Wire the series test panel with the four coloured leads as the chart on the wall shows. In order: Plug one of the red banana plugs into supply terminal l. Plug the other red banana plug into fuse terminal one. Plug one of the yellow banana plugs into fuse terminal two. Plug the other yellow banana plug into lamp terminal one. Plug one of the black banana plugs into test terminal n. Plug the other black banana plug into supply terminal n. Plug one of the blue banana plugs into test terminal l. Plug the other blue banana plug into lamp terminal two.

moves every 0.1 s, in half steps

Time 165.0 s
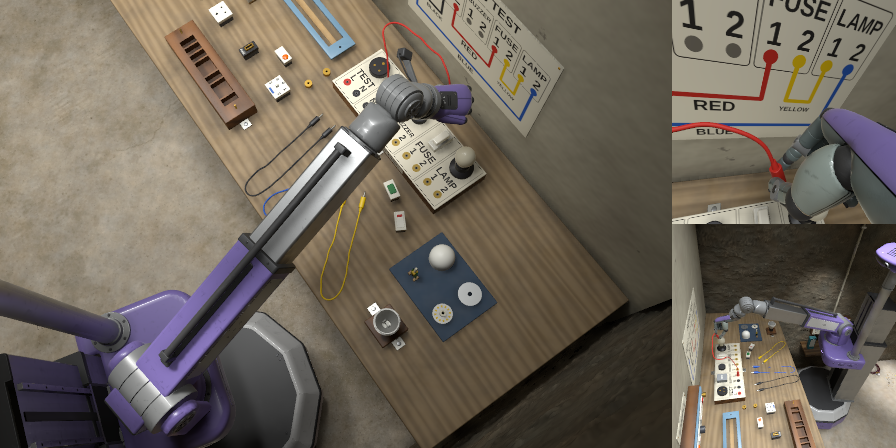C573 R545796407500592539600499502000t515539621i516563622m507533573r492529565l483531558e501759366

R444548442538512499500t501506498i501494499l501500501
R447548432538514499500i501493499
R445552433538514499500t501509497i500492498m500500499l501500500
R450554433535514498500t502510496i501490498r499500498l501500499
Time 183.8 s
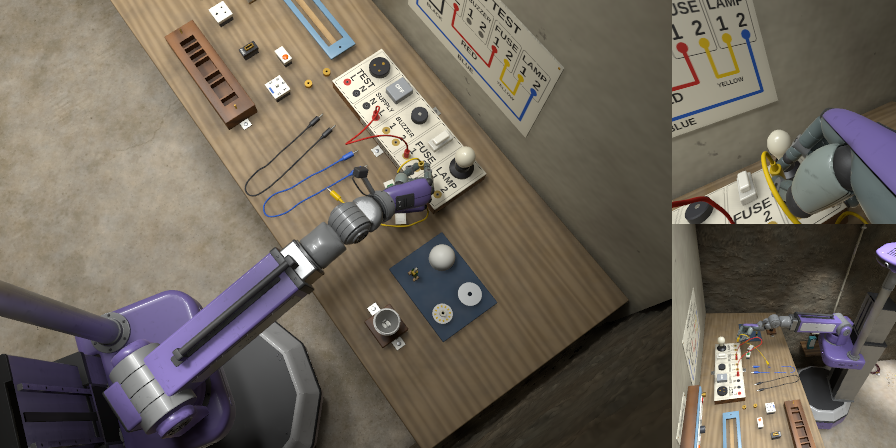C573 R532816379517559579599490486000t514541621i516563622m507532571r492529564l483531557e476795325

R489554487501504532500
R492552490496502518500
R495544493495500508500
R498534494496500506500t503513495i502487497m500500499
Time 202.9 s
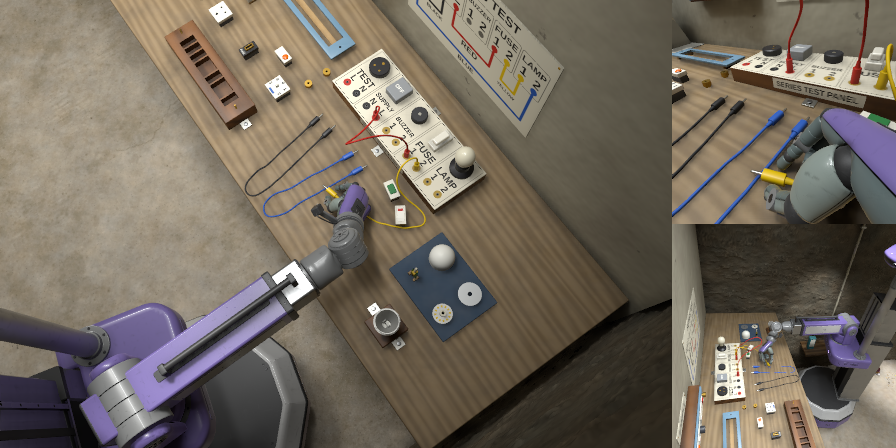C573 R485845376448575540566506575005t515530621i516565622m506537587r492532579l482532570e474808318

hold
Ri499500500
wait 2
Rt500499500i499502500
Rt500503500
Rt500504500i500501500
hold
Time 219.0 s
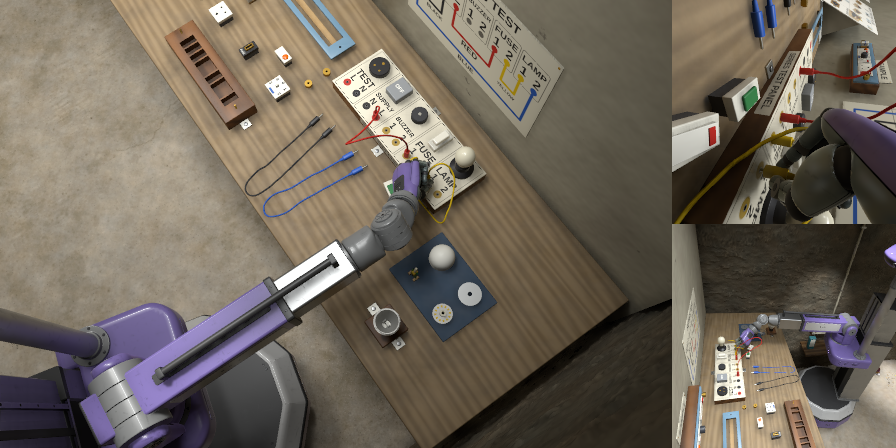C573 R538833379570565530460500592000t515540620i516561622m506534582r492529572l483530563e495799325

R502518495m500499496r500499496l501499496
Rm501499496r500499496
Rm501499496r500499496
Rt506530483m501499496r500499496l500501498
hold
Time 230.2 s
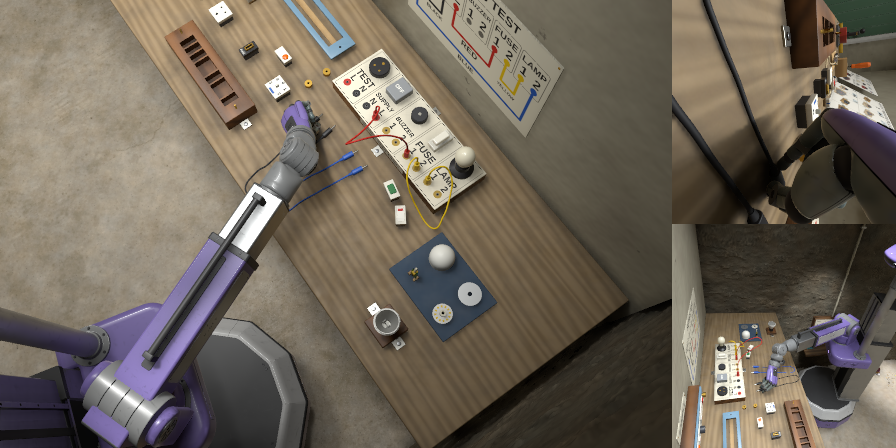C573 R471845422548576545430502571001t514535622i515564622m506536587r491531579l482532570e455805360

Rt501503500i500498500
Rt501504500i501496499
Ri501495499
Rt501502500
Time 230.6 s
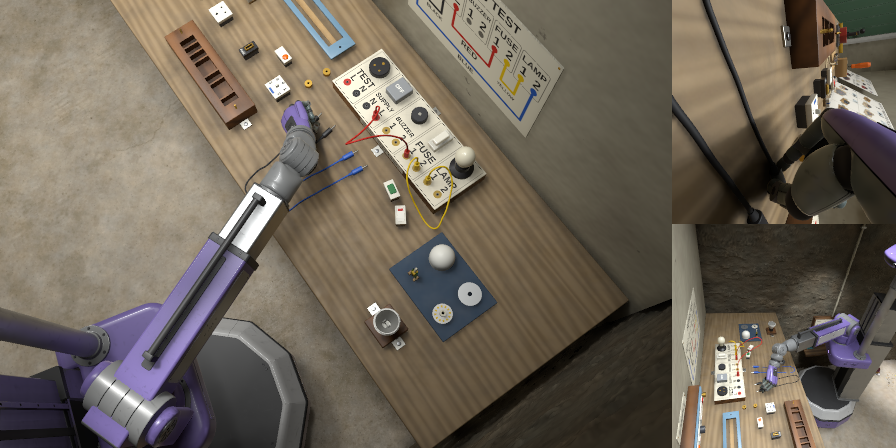C573 R471845422548576545430502571000t514537622i516562622m506536587r491531579l482532570e455805360

Rt501504498i500499500m500500499
Rt502509496i501495499m500499496r501499496l501499498
Rt502514494i501490498m500498496l501499496
Rt502509496i501492498m500498496r500499496l502499496
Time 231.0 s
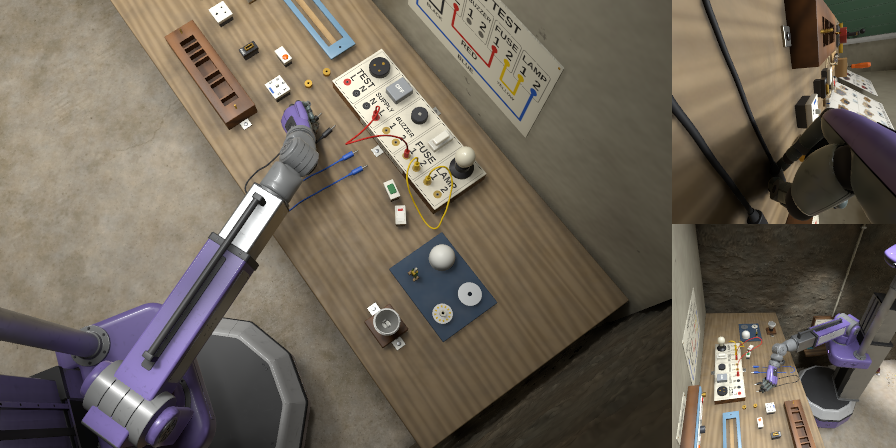C573 R471845422548576545430502571000t515539621i516562622m506536584r492531576l483531568e455805360

Rt501503499i500496499m500498496r500499496l502499496
Rm500498496r500499496l501499496
Rm500498496r500499496
Rm500499496r500499496l500500498
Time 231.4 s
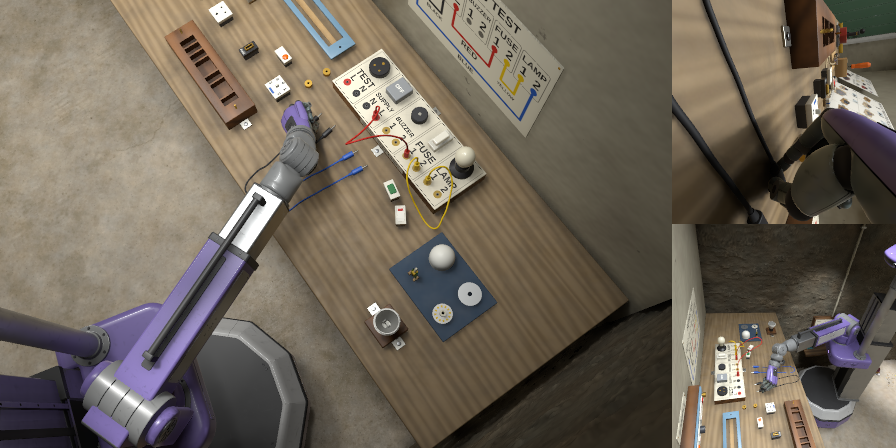C573 R471845422548576545430502571000t515539621i516562622m506534581r492529572l484530563e455805360

Rm501499496r500499496
R501492497m501499496l500501499
R500478494t501504498m500499496r500500497
R499460492500502500500t500505498r500500497l500500499
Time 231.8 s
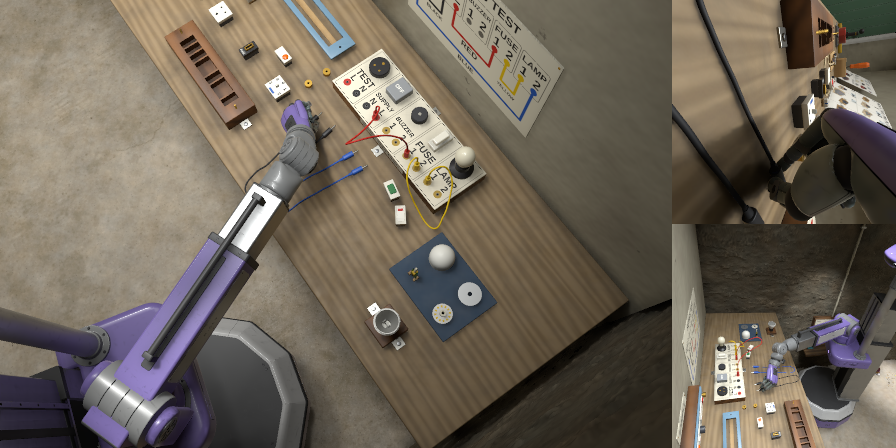C573 R471844422548576545430502571000t515539621i516562622m507533576r492529569l483531561e455804360

R497444491499506503500m500500497
R497438492496512506500r500500497
R498448494492524512500
R501462497488534515500
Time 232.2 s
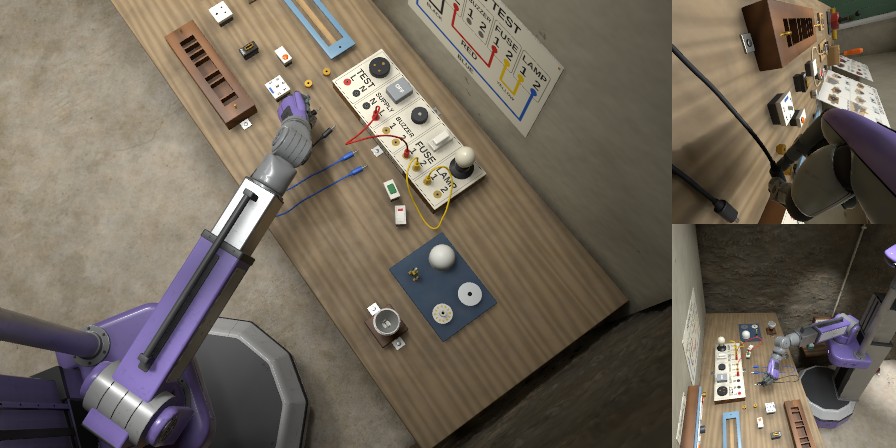C573 R470833420548580536439501579000t515539621i516562622m507533574r492529568l483530560e454794360

R502470499486540520500
R502472499487542524500
R502470499488544526500
R504470499489546528500
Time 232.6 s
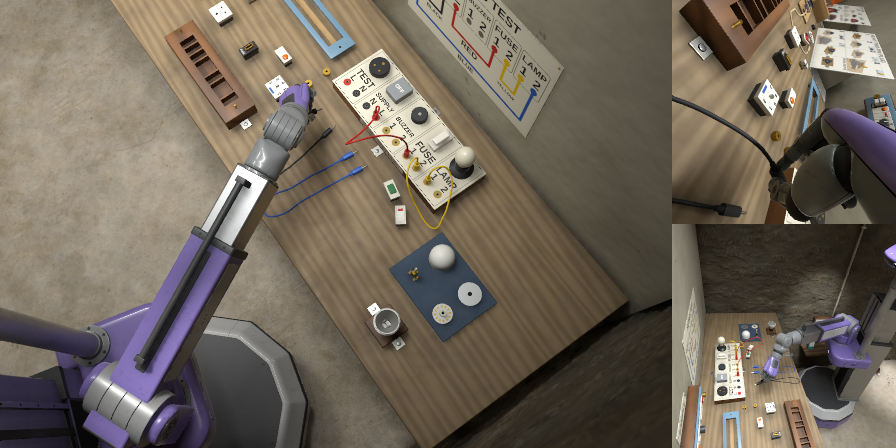C573 R471828419541590515464501593000t515539621i516562622m507533574r492529567l483530560e451786365

R508470497491548529500
R509472497494548530500
R509472497497548531500
R511472496498548530500
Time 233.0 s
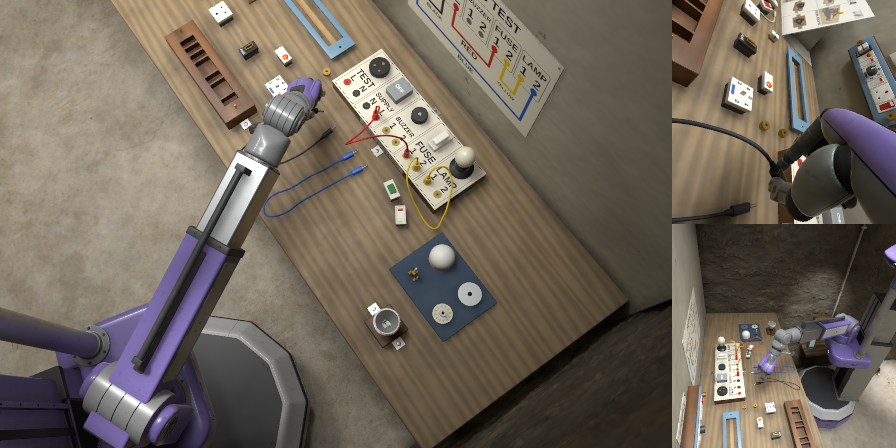C573 R472823419526597501492501600000t515539621i516562622m507533574r492529567l483530560e453779369

R512472493501550532500
R517474494505550532500t501504499i501495499r500501498
R522476496507550531500t501505499i501494499m500500499l501501500
R525482497509550531500t501507498i501492499m500500498r500500497l501501499
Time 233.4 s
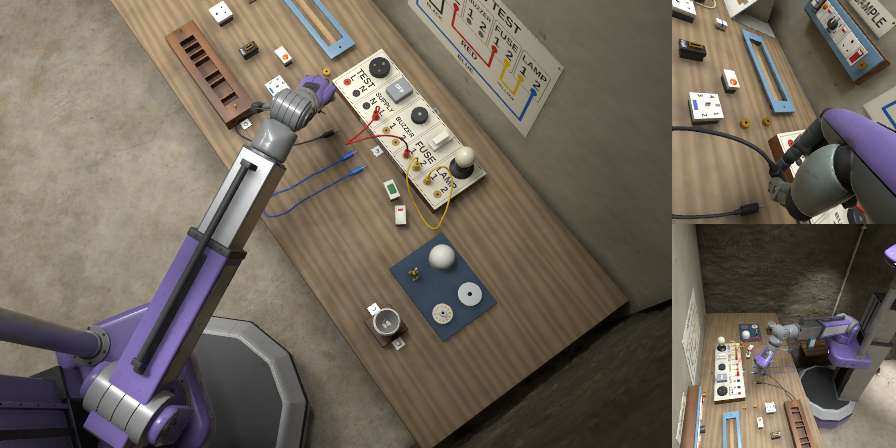C573 R474819418504600499526500596000t515539621i516562622m507533574r492529567l483531559e456774369

R527486498511550530500t501506498i501494499r500500496
R528492500514548527500t501507497i501493498m500499498l501500499
R529496502518548525500t501509496i501492498
R527498503520550525500t501511496i501490498m500500498
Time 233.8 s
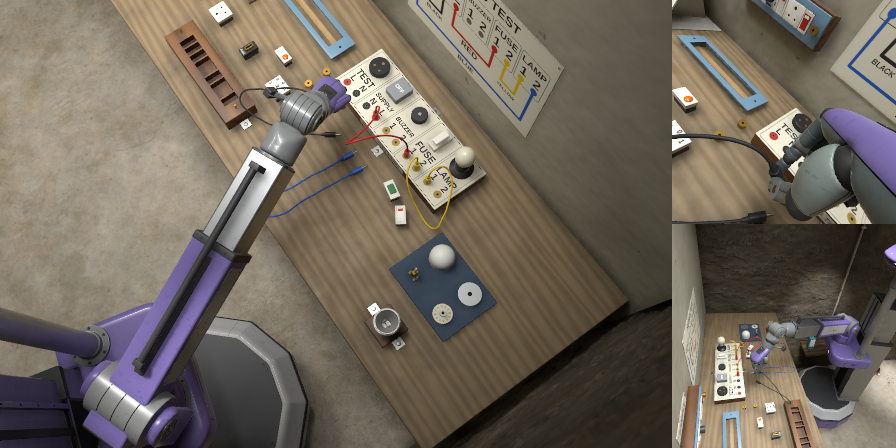C573 R480817419484598512561500579000t515539621i516562622m507532571r493529565l483531557e461774368

R526500501522550524500t502512495i502488497
R526502501523550521500i502486496m500500499
R526504501526550518500
R524504502528550517500t502514495i502485496
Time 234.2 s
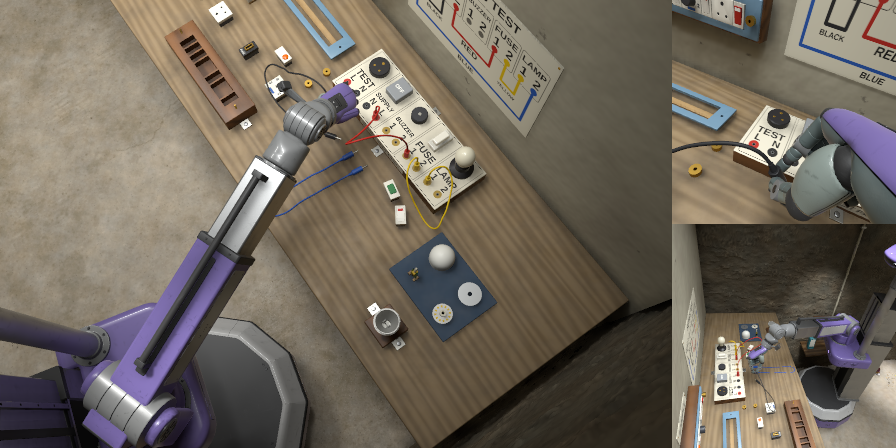C573 R485818421478591535584500554000t515539621i516561622m507533570r493529564l483531557e461778365

R522506501529548515500t502515495
R520506501528546513500
R518506504529546509500
R517508505528546507500t503517493i502488496
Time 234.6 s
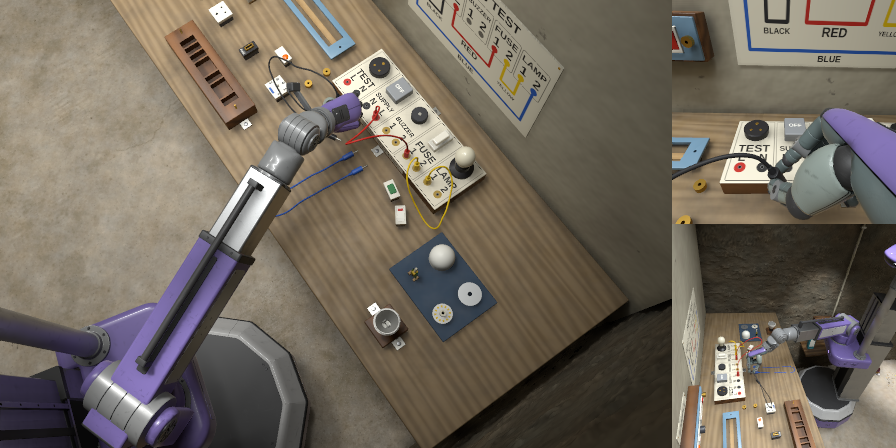C573 R490819422485580558597500524000t514538622i516559622m507532570r493529564l483531557e458784362

R514510503527544505500
R512510504527542503500
R512510504526538501500
R513514506523534500500
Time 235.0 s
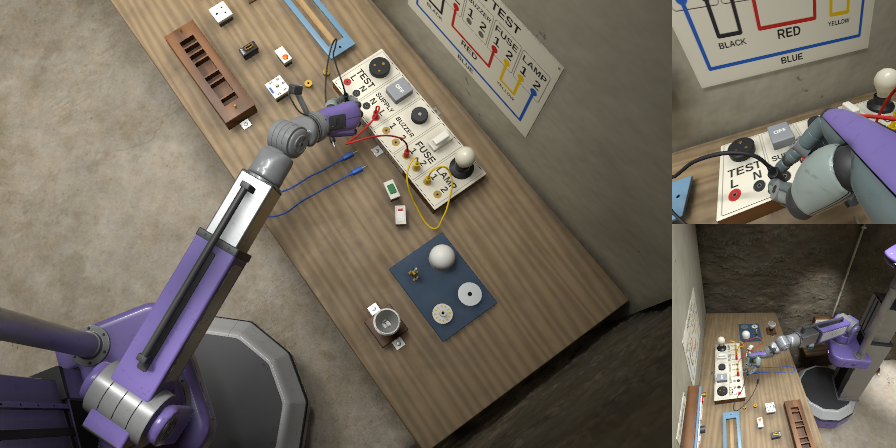C573 R493821424502568573600500497000t514538622i516559622m507532570r493529564l483531557e452792363

R514520508519528499500
R515528507513522500500t503514495i501491498l500500499
R510528505t502509497i500496499
R504524500502504499500i500497499m500500501r499500499l500500501
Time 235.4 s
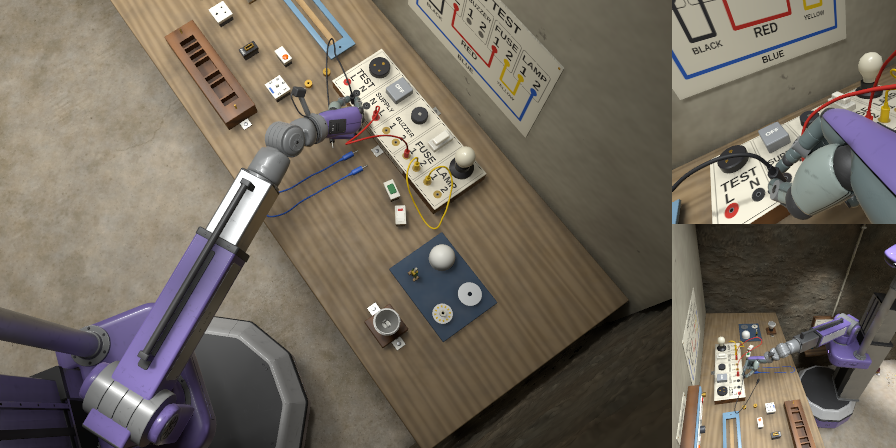C573 R496826426511562577599501485000t514538622i516560622m507532570r493529564l483531556e450799367

R502512499m500500502l501500503
Rr499500500
Rt502508497m500500502
hold
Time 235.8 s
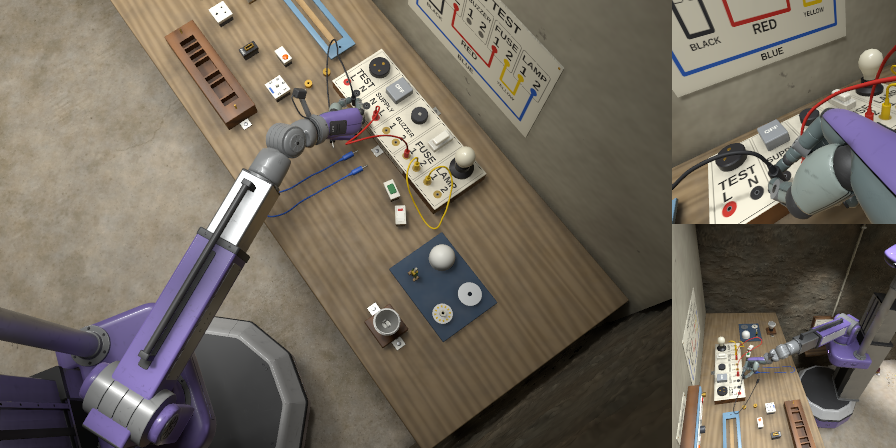C573 R496828426512562577599501484000t514539622i516561622m507532572r492529565l483531558e450800367

hold
hold
hold
hold
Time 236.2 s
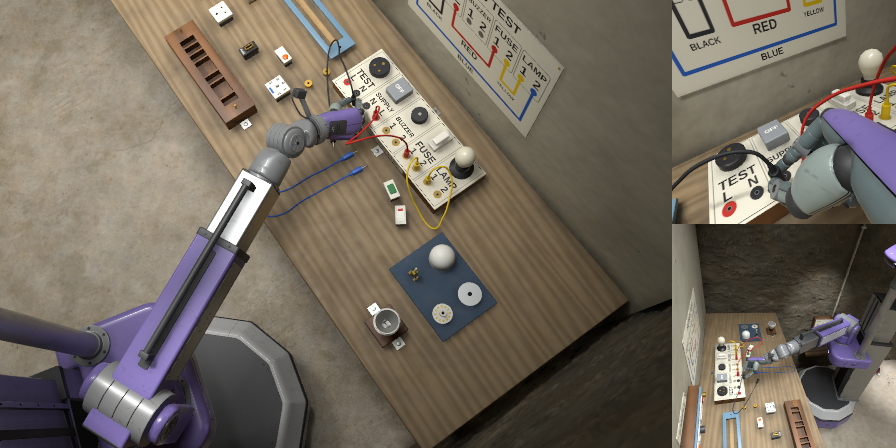C573 R496828426512562577599501484000t514539622i516561622m507532572r492529565l483531558e450800367

hold
hold
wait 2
R502500516508500504500
R504502535513502506500
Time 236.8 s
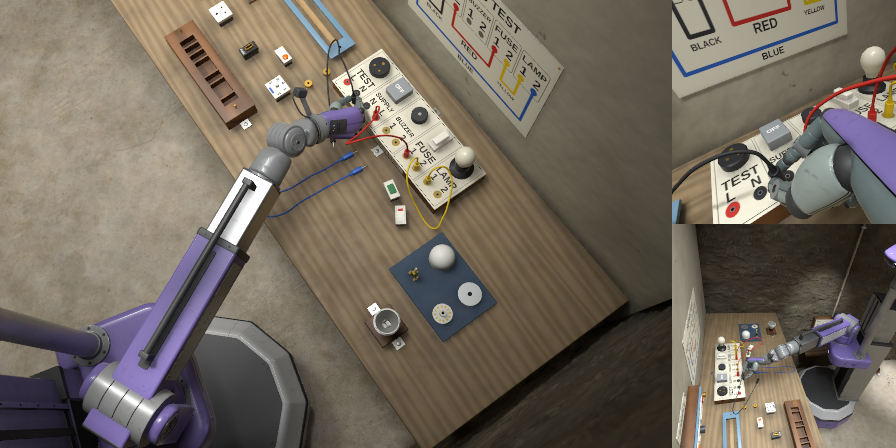C573 R496828428511560579599502484000t514539622i516561622m507532572r492529565l483531558e451801367

R504504541515502507500
R504504535513500506500
R503502525510500505500
R502502516
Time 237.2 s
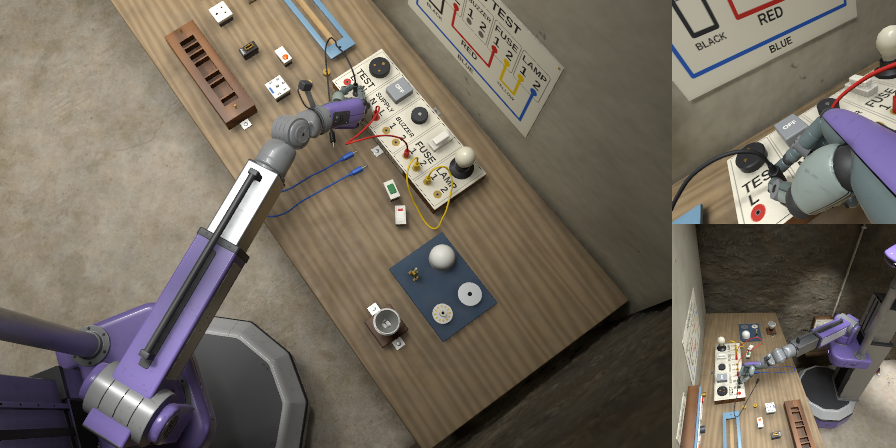C573 R497829435509555583598507484000t514539622i516561622m507532572r492529565l483531558e453803373

R500504506503500501500
R500508500
R501508497
R501508497
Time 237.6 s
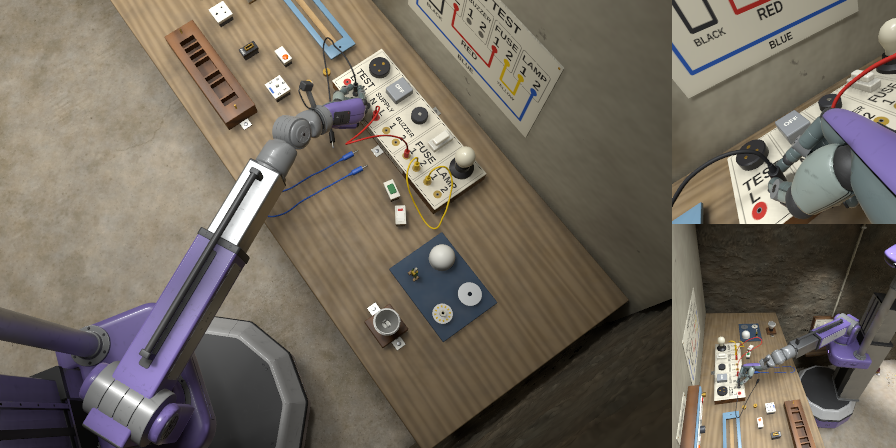C573 R497831436509554584598508484000t514539622i516561622m507532572r492529565l483531558e453805374

hold
hold
R499498498
hold
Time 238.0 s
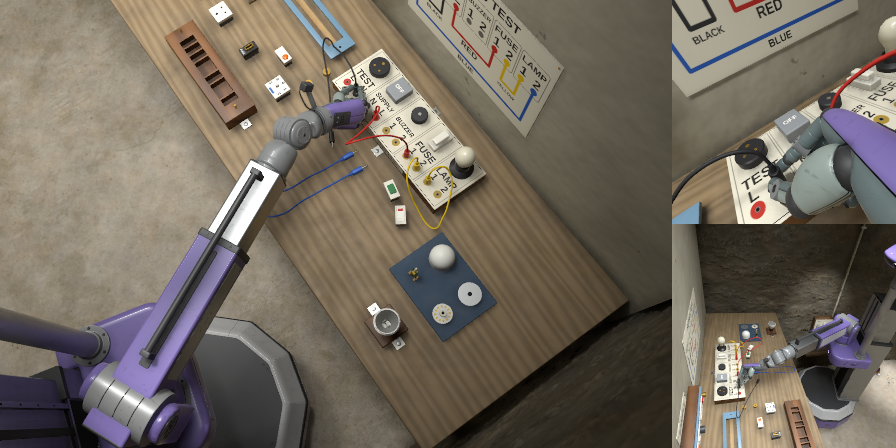C573 R497831436509554584598508484000t514539622i516561622m507532572r492529565l483531558e453805374

hold
hold
Rt502509497i501493499m500500501r500501500l501500502
R499502498t503514495i502488497r500500499
R499506498498500501500t503515494i502487497m500500499r500500498l501500500
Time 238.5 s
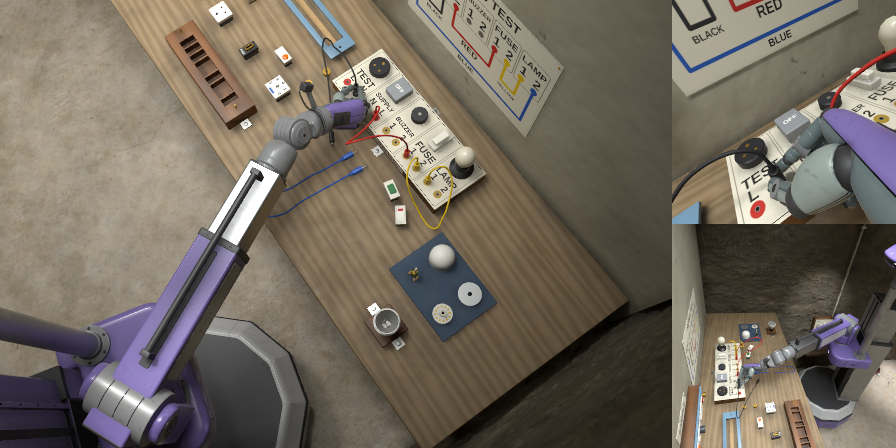C573 R497831436509554584598508484000t515539622i516561622m507532573r492529566l483531559e453806374

R499508498494500502500t502516494i502485496m500500498
R497508499490498502500t502517493i503484495
R498510501488498502500t502521491i503481494m500500498
R498512501486498503500t503524488i504478492
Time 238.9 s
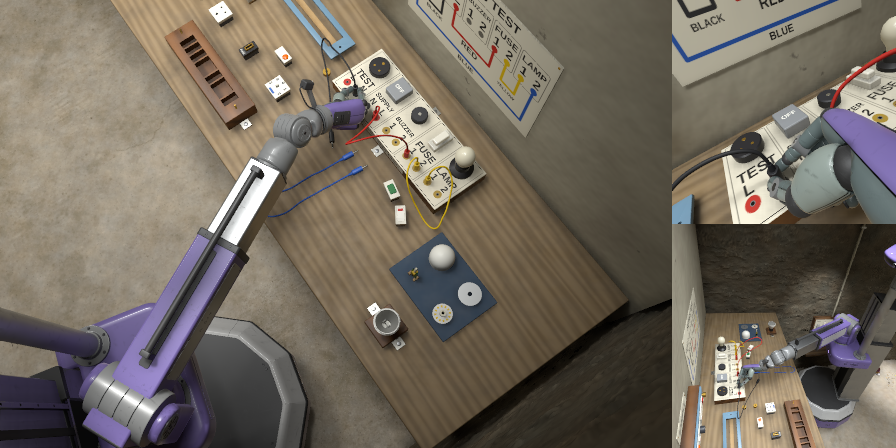C573 R497833436508559580598508485000t516540622i517561622m507533571r492529565l483531558e453805375

R500512500490500502500t503527486i503474490
R500514500492500501500t504529485i504471488r500500498l501500500
R502516499496500501500t503531483i502468486
R502520499
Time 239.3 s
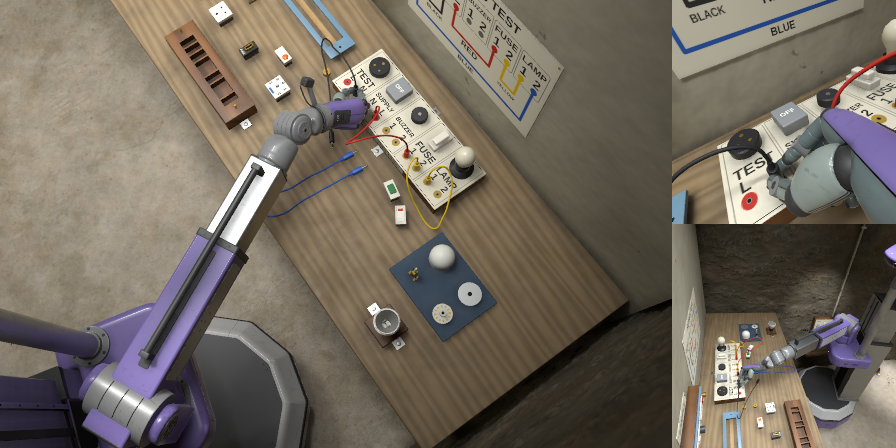C573 R497835436507562578598508484000t517541622i517561622m507533570r492529564l483531557e454805376

hold
Rt502530483
R500510500
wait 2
R499500498t500518492i502482494r500500499
R499492498t500502500i500498500r500500499l501500500
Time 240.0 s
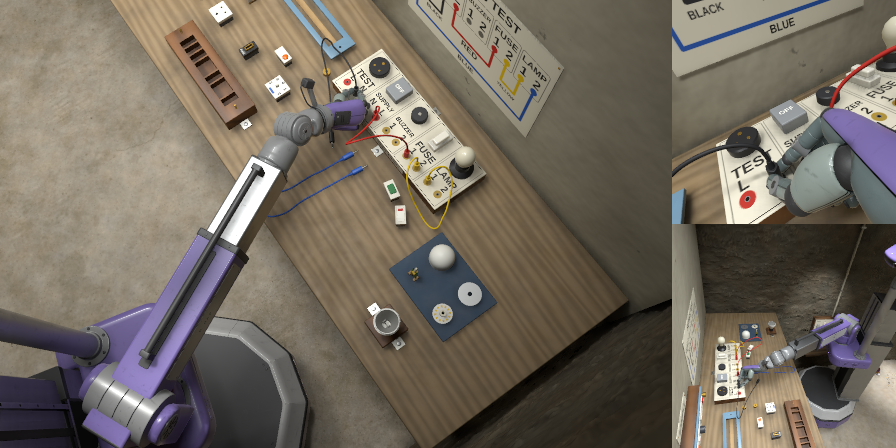C573 R497835435507562578598508484000t517541622i517561622m507533570r493529564l483531557e454805376

R499492498t500499500i500501500r499500500l499500500
R499494496r499500500l499500500
R499494485t501499499r499500500l500500501
R497490475i501500500r501500500l501500500
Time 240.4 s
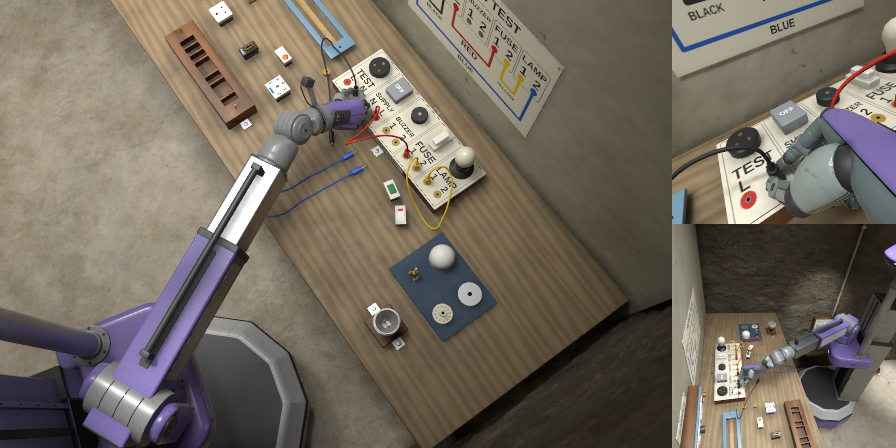C573 R497835435507563578598508484000t517539622i516563622m507533570r492529564l482531557e453804376

R492474462496500500500t501496500i500504501r501500500
R487462458489498500500t499492500i499504500m500501508r500501505l500500502
R488460466477496502500t498493500i498502500m499502509r499501506l500501509
R490472480467494504500t498495500i499499500m499502509l500500507
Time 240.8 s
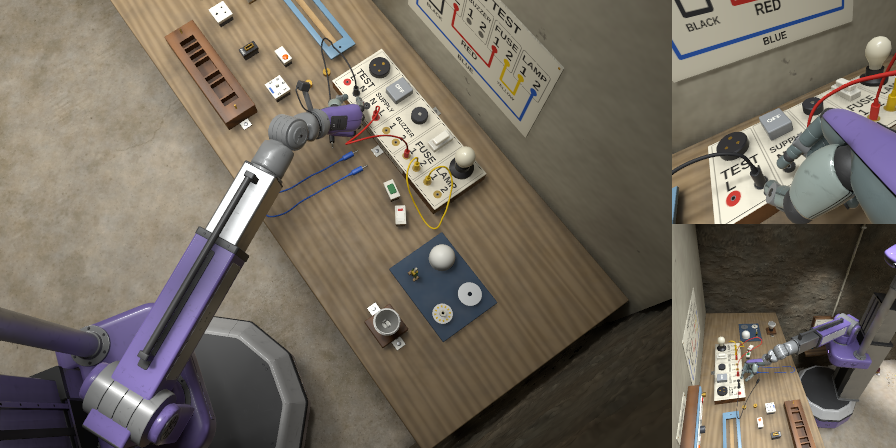C573 R495830428507566574599507485000t517534622i516566623m507533574r493529567l482530558e452797371

R491478488461492504500m500501503r499502508l500501507
R492480490461492504500t499499500m500501503r499501507l500501503
R492480490461492504500m500501503r500500505
R490480491460492502500m499502507r500500503l500501505
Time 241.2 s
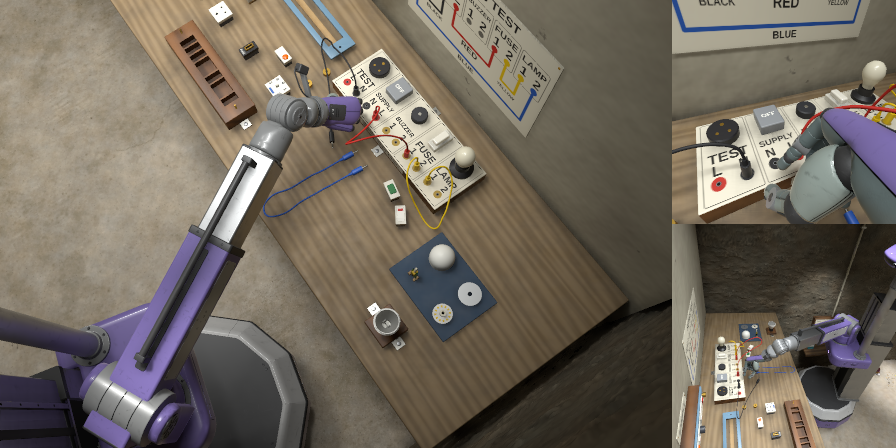C573 R493826425501585552599506488004t515531622i516565623m507535581r491531576l482532566e453787376

R488482490460492502500l500501505
R488484490460492502500m500501504r500501501
R488488490462492501500
R486490490460492500500
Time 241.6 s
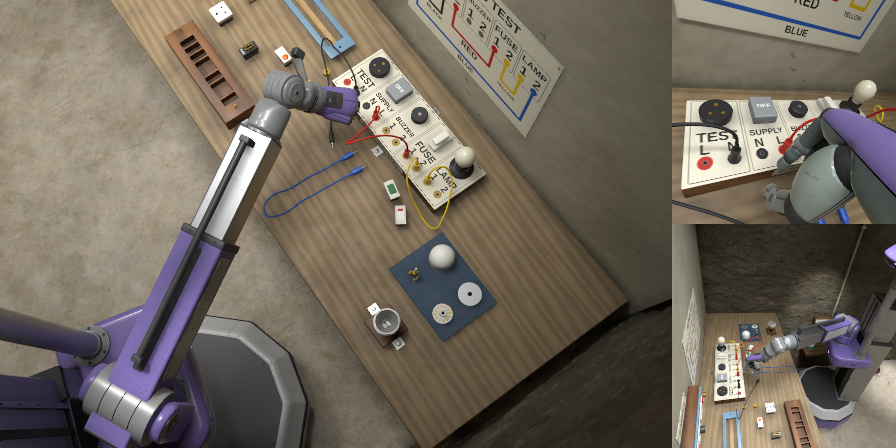C573 R490824422498596527600505492004t515531622i516565623m506536586r492531578l482532570e453780384

R485494488460492500500
R485496488461492499500
R485498488461492499500
R486502490461492499500
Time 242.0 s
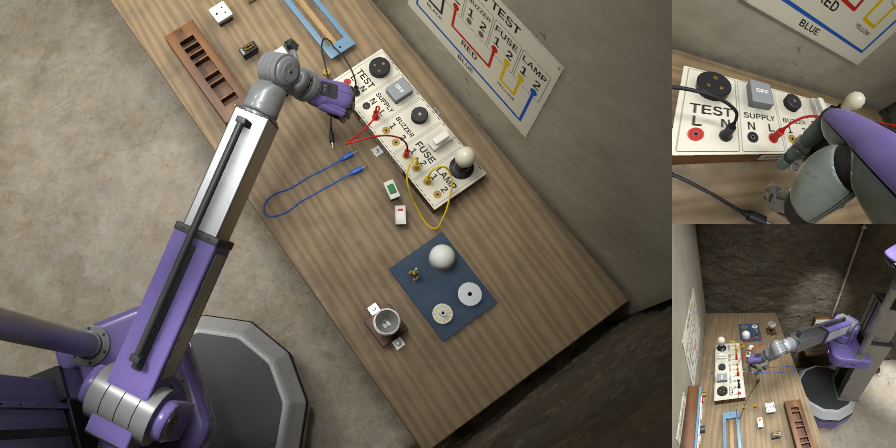C573 R488823420497600504600503496004t515531622i516565623m506536586r492531579l482532570e451777393

R488506490460492500500
R488508490461492499500
R486510490461492499500
R488514492461492497500
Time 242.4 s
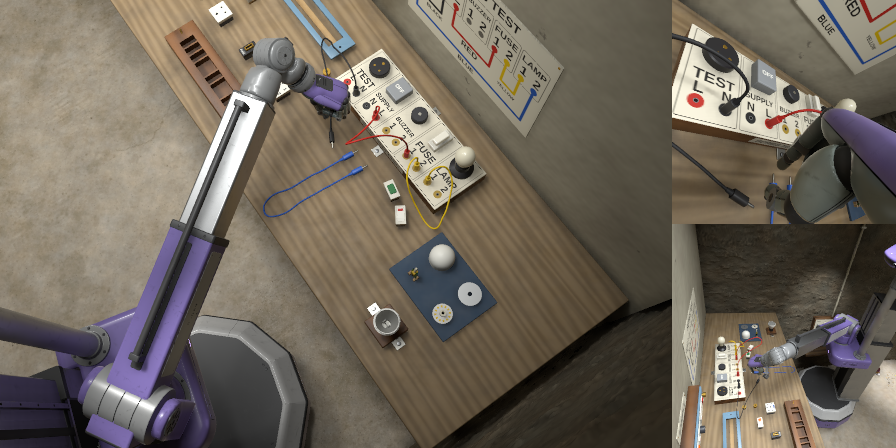C573 R485825417498597477600502501004t515531622i516565623m506536586r492532579l482532570e449779402

R490518495461492497500
R490518497461492497500
R492520496461492497500
R495524498463492497500
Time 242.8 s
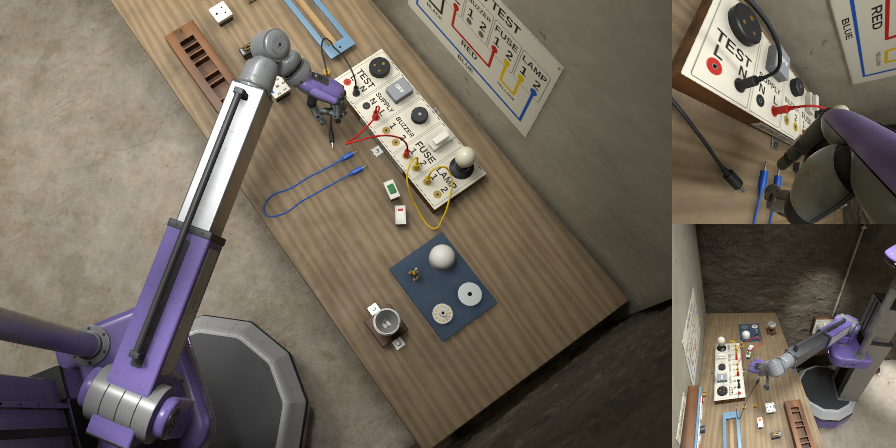C573 R483829415502586448600502507004t515531622i516565623m506536586r492532579l482532570e446786412

R495532498469492497500
R495538498478494498500
R497536497487498499500
R499528498
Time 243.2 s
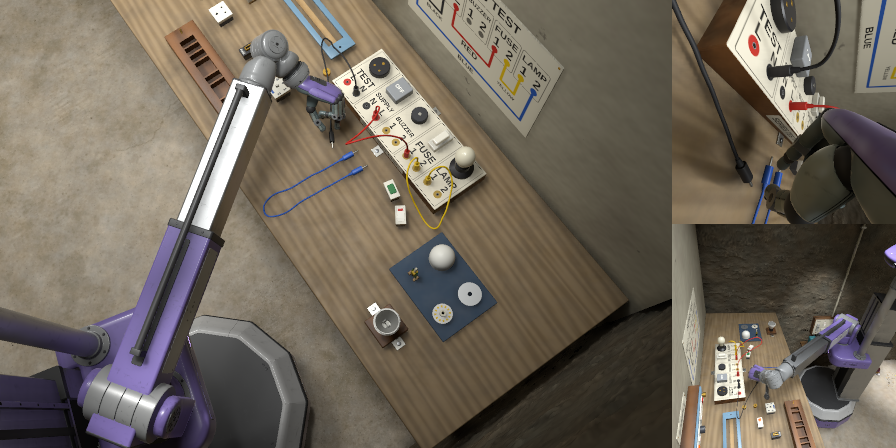C573 R482835414506576435599502511004t515531622i516565623m506536586r492532579l482532570e444796417

R501514497
hold
hold
R499498498
hold
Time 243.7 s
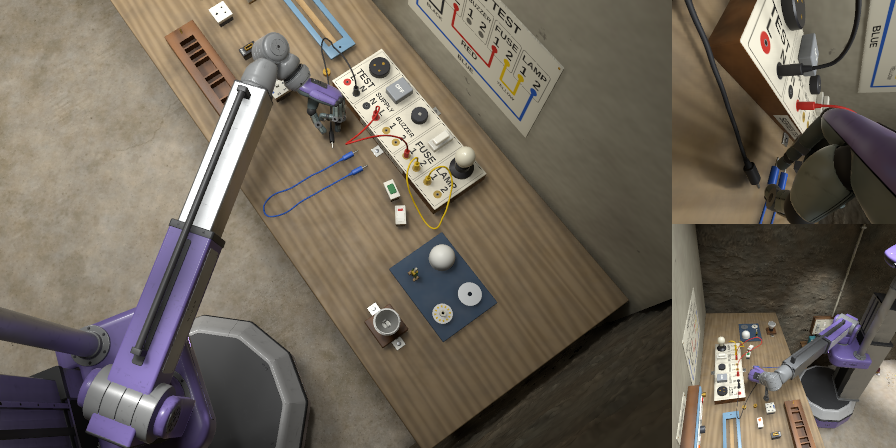C573 R483838414506575434599502510004t515531622i516565623m506536586r492532579l482532570e445798417

R499504498
R500516500
R500524500501500502500
R500528500
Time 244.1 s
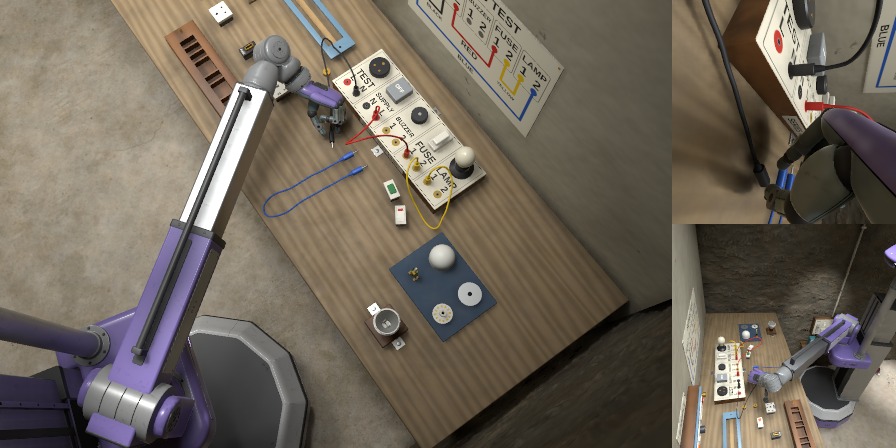C573 R483841415505575434599502510004t515531622i516565623m506536586r492532579l482532570e445801417

R500524500
R500518500
R499512498
R499508498
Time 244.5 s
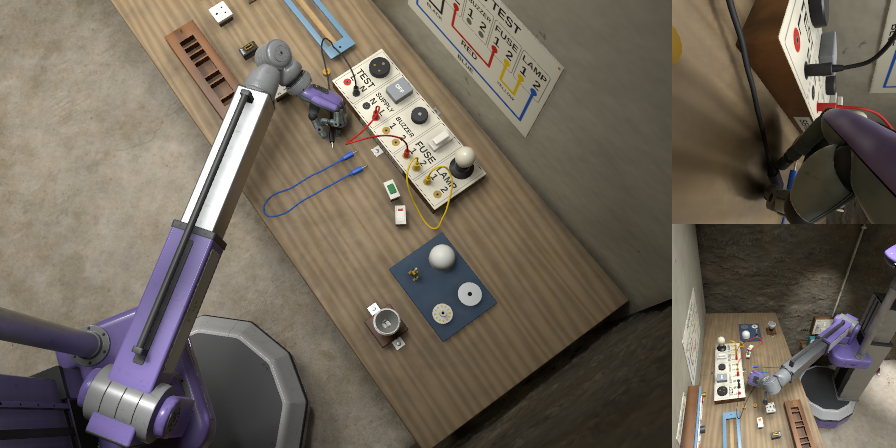C573 R483845415505575435599502510004t515531622i516565623m506536586r492532579l482532570e445804418

hold
R499500498
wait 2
Rt501503500i501496499
Rt501504500i501495499
Ri501497499
Rt501504500i500501500
Rt501504500i500503501
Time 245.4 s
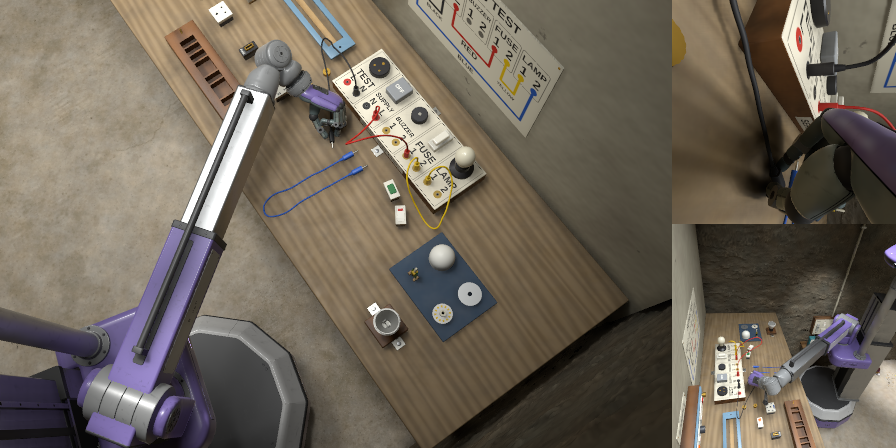C573 R483845415505576435599502510000t514534622i516562622m506536586r492532579l482532570e445805418

Rt501504500i499504501
Rt501504500i499508501
Rt501504500
Rt501505500
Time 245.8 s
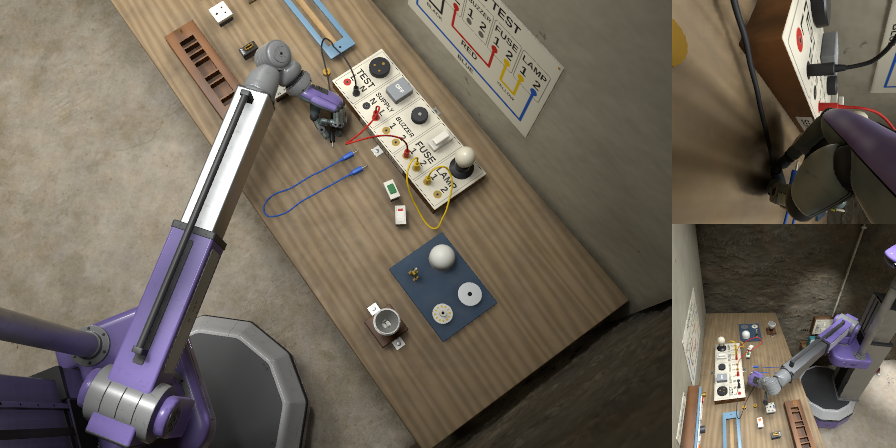C573 R482845415505576435599502510000t514537622i515568623m506536586r492532579l482532570e445805418

Rt501505500
Rt501505500
Rt502506499
Rt502506497i501492499r500500499
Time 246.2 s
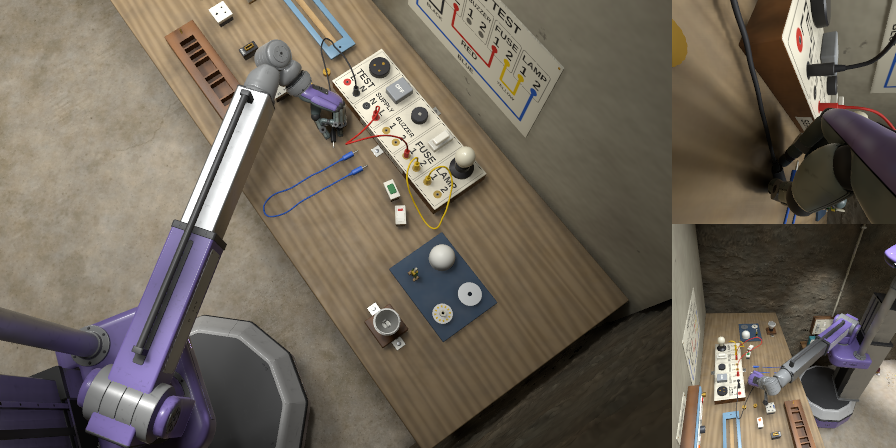C573 R482845415505576435599502510000t513539623i515570623m506537587r492532579l482532570e445805418

Rt503511495i502486498m500498496r500499496l501499497
Rt503515494i502483497l501499496
Rm500498496r500499496l502499496
Rt502514494m500498496r500499496l502499496
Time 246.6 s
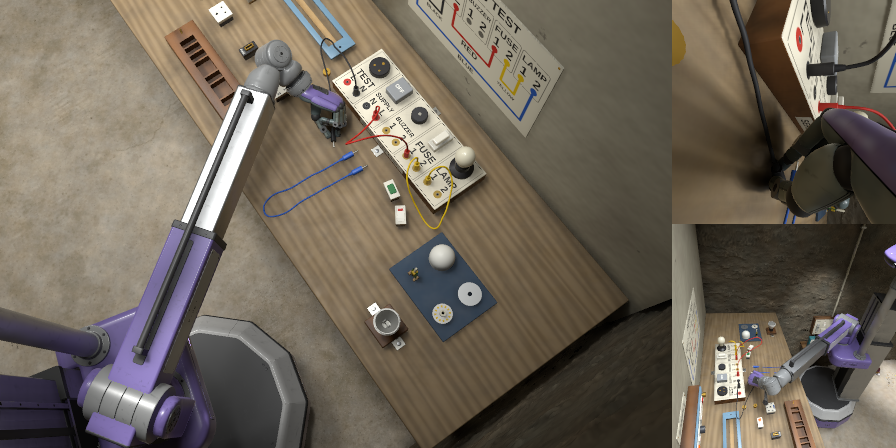C573 R483845415505576435599502510000t514541622i516564622m506537585r492531576l482531567e445805418

Rm500498496r500499496l501500496
Rt503514494m500498496r500499496l501499496
Rm500498496r500499496l501499496
Rm500498496r500499496l501500496
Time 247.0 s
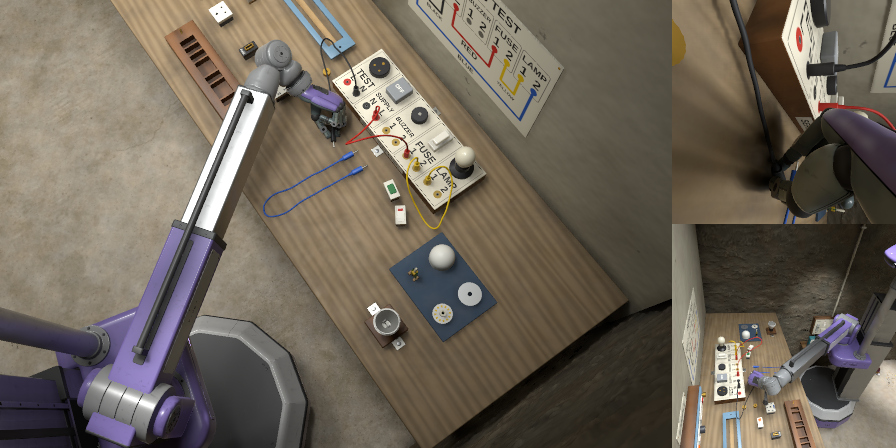C573 R483845415505576435599502510000t514541622i516563622m506536583r492529571l484530561e445805418

R499496498t503516493i502488497m501498496r500499496
R499482498i502487497m501499496r500499496
R500462500t502514494i501489497m501499496r500499496l500500498
R501436504502502499500t501509497i501493499m500499496r500500496
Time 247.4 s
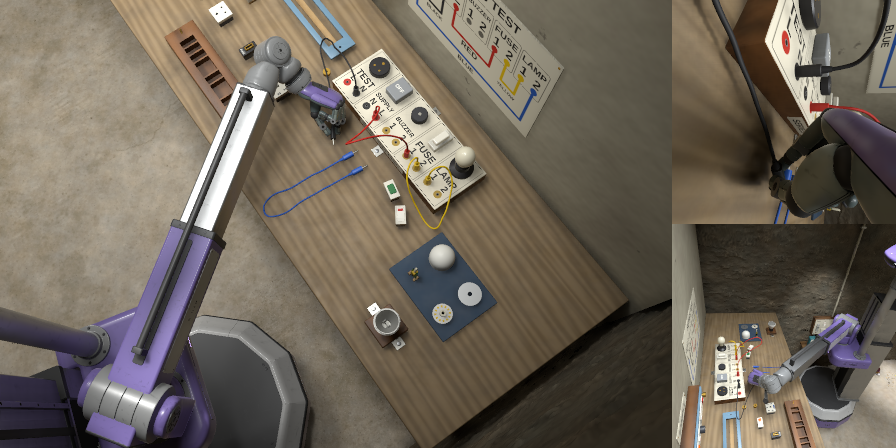C573 R483841415505576435599502510000t515541621i515564622m507535580r492528567l484531558e445802418

R500422504506504500500t501507498i501495499m500499496
R501428502517508500500m500499496l500500501
R502444499529514502500m500499496r500501499l500501502
R503456497537518501500t500508497m500499496
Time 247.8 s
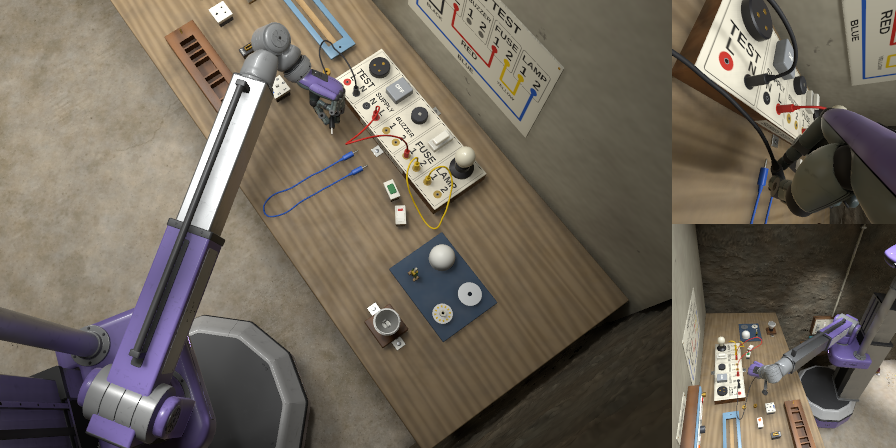C573 R483828416500584446600502503000t515541622i516564623m507534576r492529566l483531557e446788416

R502460495538520499500
R502464495538520499500
R502466495537520497500
R502466495537520497500
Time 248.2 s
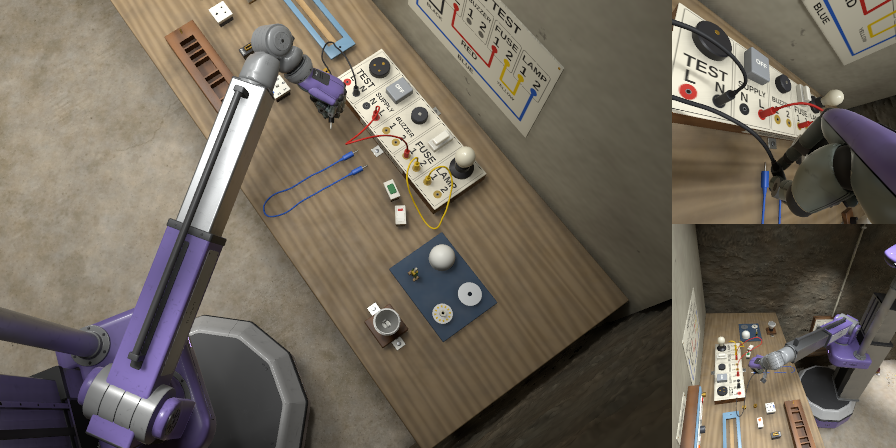C573 R483822417496595470599501490000t514541622i516564623m507534574r492529566l483531558e448778408

R502464493537518495500
R502466493536518493500
R502466493537520491500
R502468495537520491500
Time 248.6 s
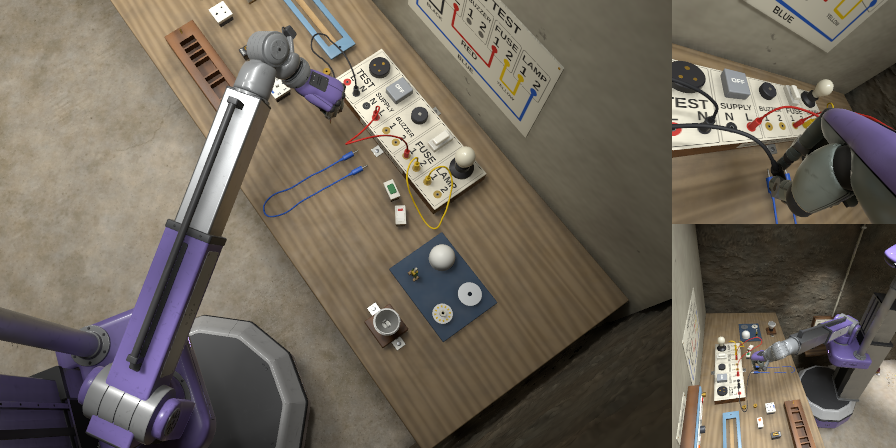C573 R484816417498600495597500477000t514541622i516564623m507534574r492529566l483531558e448772400

R504466494536520489500
R509468495536518489500
R511472496536518487500
R516480498533520486500
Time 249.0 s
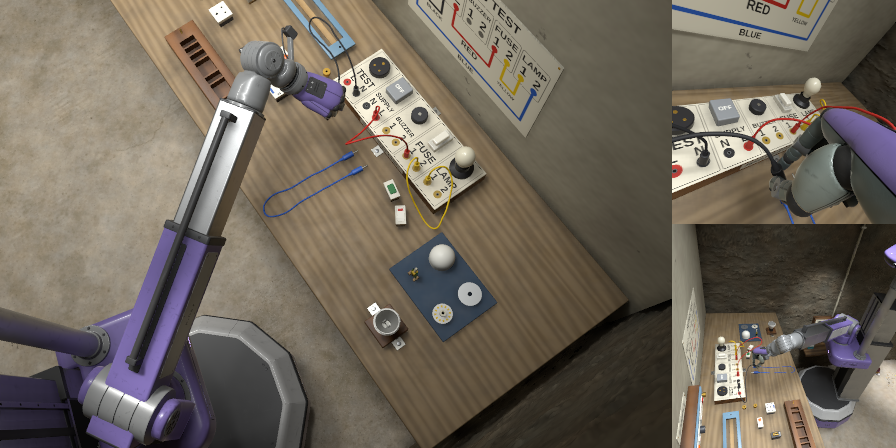C573 R486810417507598519593500464000t514541622i516564623m507534574r492529566l483531558e446768392

R520488501535520485500
R524498502534520483500
R522508501534520481500
R520516501532520482500
